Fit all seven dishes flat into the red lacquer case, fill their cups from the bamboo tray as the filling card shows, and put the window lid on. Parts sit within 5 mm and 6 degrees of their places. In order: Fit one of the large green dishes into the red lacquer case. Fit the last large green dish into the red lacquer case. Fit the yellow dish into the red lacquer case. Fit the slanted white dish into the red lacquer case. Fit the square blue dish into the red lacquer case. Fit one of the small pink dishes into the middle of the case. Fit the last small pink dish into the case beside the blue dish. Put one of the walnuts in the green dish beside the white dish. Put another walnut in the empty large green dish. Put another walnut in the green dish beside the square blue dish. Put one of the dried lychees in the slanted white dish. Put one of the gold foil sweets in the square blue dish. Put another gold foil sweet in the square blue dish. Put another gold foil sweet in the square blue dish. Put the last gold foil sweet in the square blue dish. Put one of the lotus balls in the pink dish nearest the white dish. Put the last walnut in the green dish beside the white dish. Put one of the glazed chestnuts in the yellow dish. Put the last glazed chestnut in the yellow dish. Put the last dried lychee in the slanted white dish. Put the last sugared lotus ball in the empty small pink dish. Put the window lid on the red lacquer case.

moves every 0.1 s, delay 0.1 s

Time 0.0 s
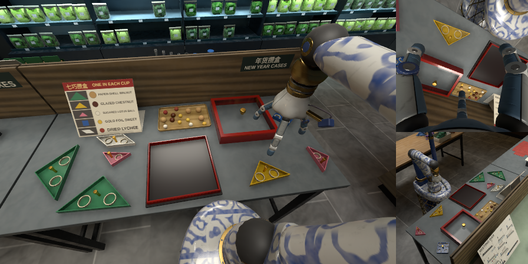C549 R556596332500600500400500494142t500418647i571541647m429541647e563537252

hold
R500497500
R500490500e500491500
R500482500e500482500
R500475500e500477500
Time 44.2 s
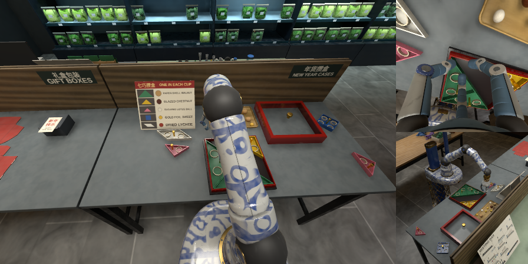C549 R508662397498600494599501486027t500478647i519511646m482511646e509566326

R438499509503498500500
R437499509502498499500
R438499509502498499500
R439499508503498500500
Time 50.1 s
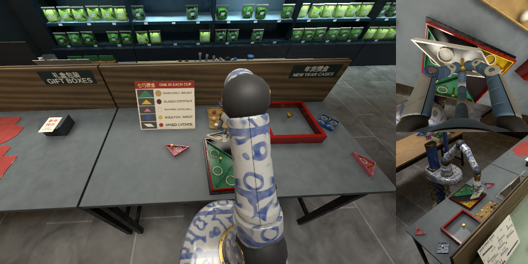C549 R534657384500600500600500493008t500489645i513506646m491505645e519552316

R498506499502513499500i479489485
R499518499502515499500
R500522499501511499500
R500519499
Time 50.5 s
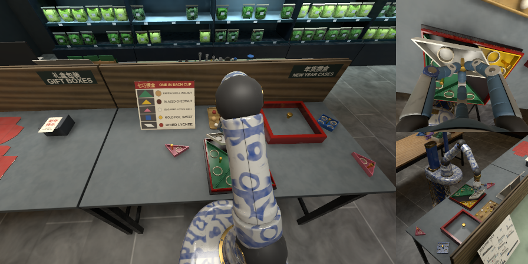C549 R534663384501600502597500475008t500489645i513506645m491505645e517554318

R499511500
hold
hold
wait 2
R500500499
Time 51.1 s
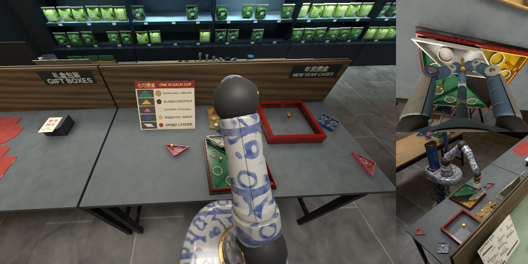C549 R533666384501600502597499475008t500489645i513506645m491505645e516555319

R500502499
R500504499500499501500
R500505500t501512494i478489486m518495490
R500505500
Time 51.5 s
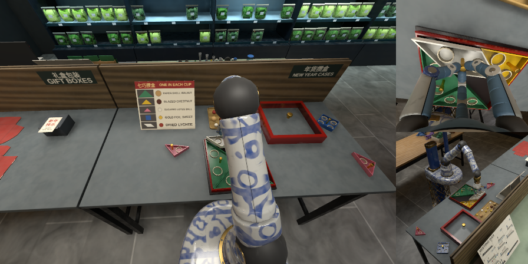C549 R533667383500600502597500476008t500489645i513507645m491506645e517555320

R500505500
R500505500
R500505500
R500505500
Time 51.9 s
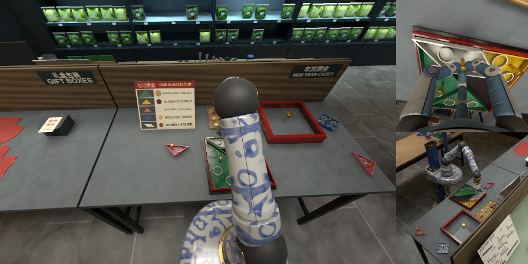C549 R533670384500600502597500476008t500489645i513507645m491506645e517556321

R500505500
R500504500
R500504500
R500505499
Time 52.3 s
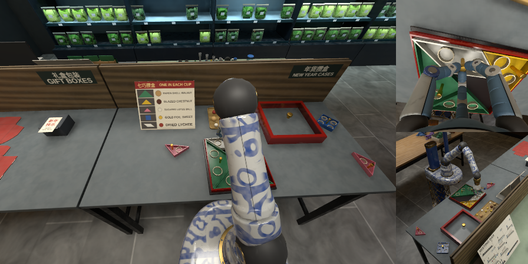C549 R533672384500600502597500476008t500489645i513507645m491506645e517557322

R500505500t501511494i478489485
R500503500
R500501500
hold
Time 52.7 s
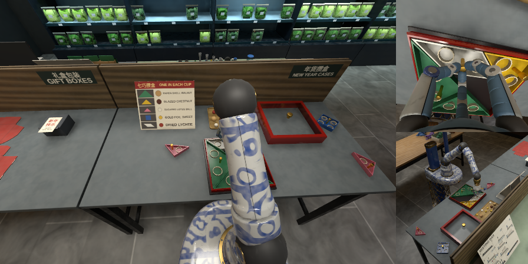C549 R533673384500600502597500476009t500489645i513507646m490506645e517558322

hold
Rt501511494m517494490
Rt501511494i477489485
Rt501511494
Rt501511494
Rt501511494
Rt501505497i488494493m509497495
R500500500t500501500i499500500m501500500
Rt500499500i501500500m499500500
R500499500t500498500i501501500m499501500
R500495500t500498500i501501500m498501500
R500487500t500497500i502501500m498502500
R508480502t500493501i505503500m494504501
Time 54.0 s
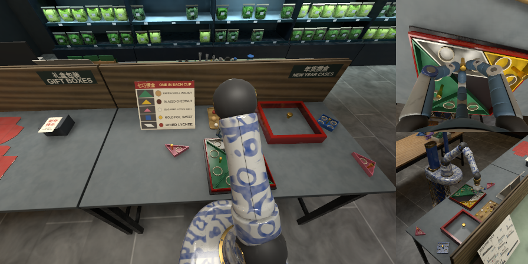C549 R533671383500600502597500476014t500486646i515509646m488507645e517557321

R520475507499500500500t500493501i504502500m494503501
R536478513
R549488517i500501500m497501500
R558495519499501500500t500499500m498501500
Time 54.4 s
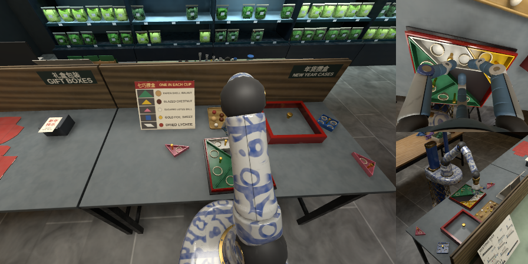C549 R546663388500600501597500476026t500479647i519511646m482510646e523557323

R560498520t500499500
R558498520
R553498518500500500500
R542498514
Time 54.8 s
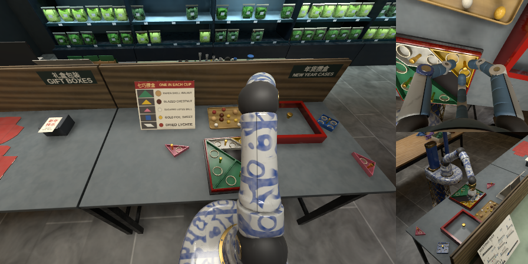C549 R570662396500600500597500475027t500478647i519511646m481511646e536566330

R529499509
R517500505
R507500502
R501500501
